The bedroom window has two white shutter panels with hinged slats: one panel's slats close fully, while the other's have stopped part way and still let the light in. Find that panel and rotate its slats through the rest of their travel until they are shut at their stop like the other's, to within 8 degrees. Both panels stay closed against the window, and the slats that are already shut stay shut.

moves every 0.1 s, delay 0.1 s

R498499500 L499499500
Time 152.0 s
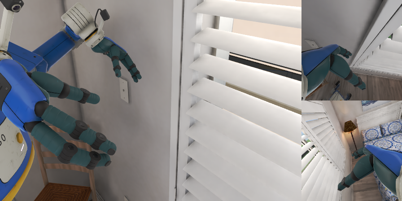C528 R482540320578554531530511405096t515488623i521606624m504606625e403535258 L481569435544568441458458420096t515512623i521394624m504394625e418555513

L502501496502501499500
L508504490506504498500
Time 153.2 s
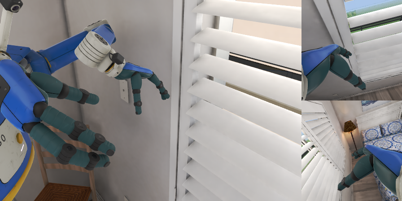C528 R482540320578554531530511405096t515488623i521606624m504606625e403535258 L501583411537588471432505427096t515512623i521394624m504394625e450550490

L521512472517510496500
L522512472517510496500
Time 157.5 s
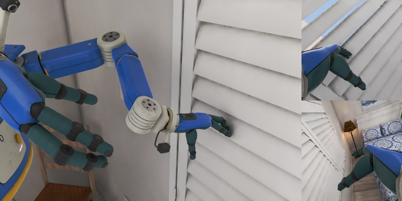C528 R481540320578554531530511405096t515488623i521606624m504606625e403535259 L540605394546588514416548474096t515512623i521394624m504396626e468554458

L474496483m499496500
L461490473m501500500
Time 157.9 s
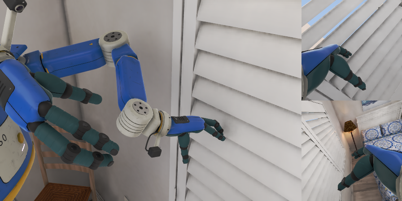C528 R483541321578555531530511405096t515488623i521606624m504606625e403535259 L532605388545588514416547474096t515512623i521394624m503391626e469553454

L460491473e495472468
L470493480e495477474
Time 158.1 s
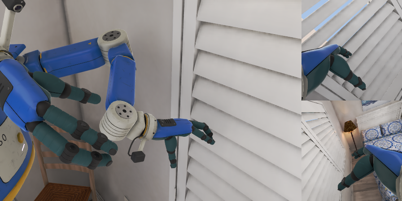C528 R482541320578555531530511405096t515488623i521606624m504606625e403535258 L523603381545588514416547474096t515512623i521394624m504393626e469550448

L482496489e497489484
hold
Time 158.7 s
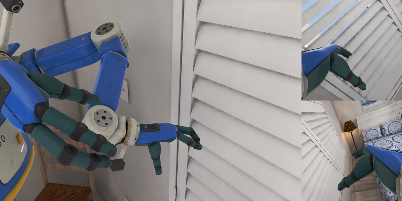C528 R482541320578555531530511405096t515488623i521606624m504606625e403535259 L516601375545588514416547474096t515512623i521394624m504393626e468544441

hold
L497497499
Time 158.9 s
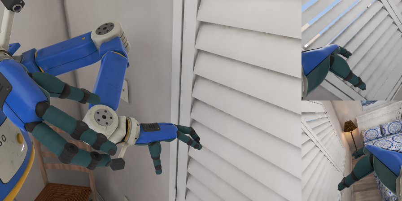C528 R482541320578555531530511405096t515488623i521606624m504606625e403535259 L515601375545588514416547473096t515512623i521394624m504393626e468544441

hold
hold
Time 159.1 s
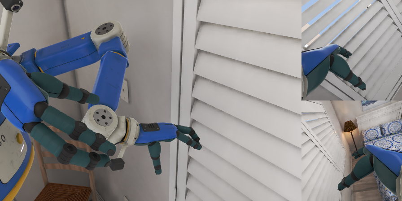C528 R482540320578554531530511405096t515488623i521606624m504606625e403535259 L515601375545588514416547474096t515512623i521394624m504393626e468544441

hold
hold
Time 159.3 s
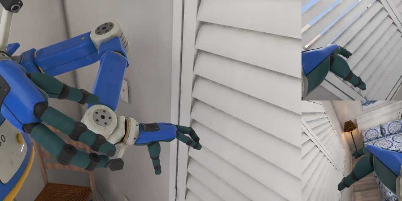C528 R482541320578554531530511405096t515488623i521606624m504606625e403535259 L515601374545588514416547474096t515512623i521394624m504393626e468544441

hold
hold
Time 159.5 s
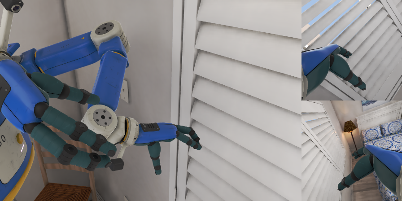C528 R482541320578555531530511405096t515488623i521606624m504606625e403535259 L515601374545588514416547474096t515512623i521394624m504393626e468544441

hold
hold
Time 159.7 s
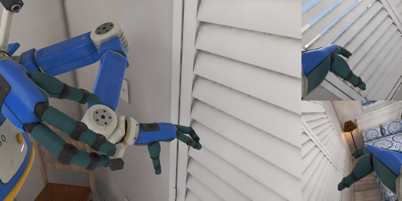C528 R482541320578555531530511405096t515488623i521606624m504606625e403535259 L515601375545588514416547474096t515512623i521394624m504393626e468544441

hold
hold
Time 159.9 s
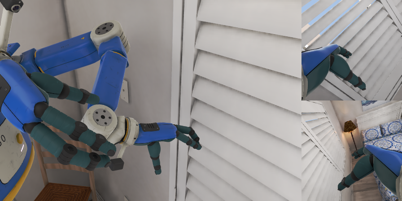C528 R482541320578555531530511405096t515488623i521606624m504606625e403535259 L515601374545588514416547474096t515512623i521394624m504393626e468544441

done
